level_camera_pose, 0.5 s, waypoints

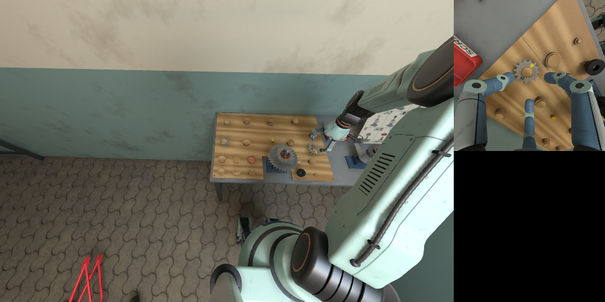R 458 630 372, -1 100 -1, -95 -1 -31, 58, tips 0 -37 147, 32 18 147, -32 19 147. Base. Camera 1507, 0 89 46, 100 0 0
R615657343499600499405499469058t500500500i500500500m500500500 B500500500

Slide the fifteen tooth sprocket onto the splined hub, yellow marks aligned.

R615672344500600500405500467058i500501500
